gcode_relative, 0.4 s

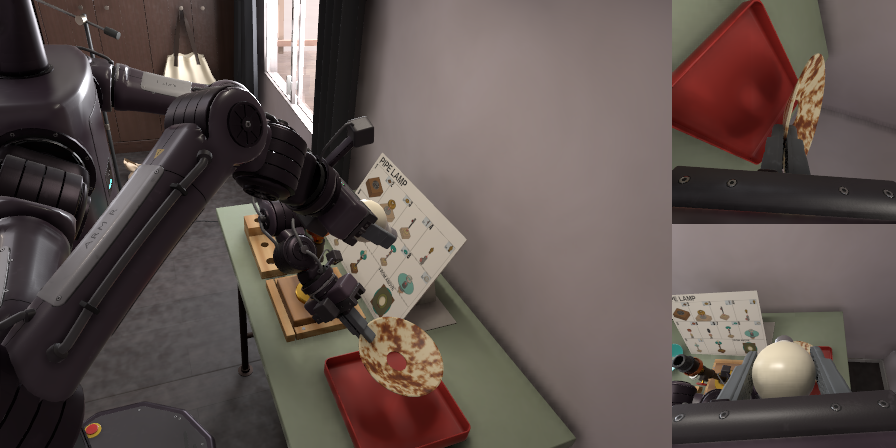R 484 -302 475, 74 20 -65, 18 -98 -10, 56. L 542 -233 160, 54 -54 -64, 46 -45 76, 3. Base. Camera 225 -786 846, 32 76 -57, 94 -34 7

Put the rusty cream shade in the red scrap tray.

T1 G91 G1 X0.0 Y0.0 Z0.0 A0.0 B0.0 C0.0 S50.6
T2 G91 G1 X6.5 Y-4.6 Z-75.1 A-0.1 B-0.1 C0.4 S0.0
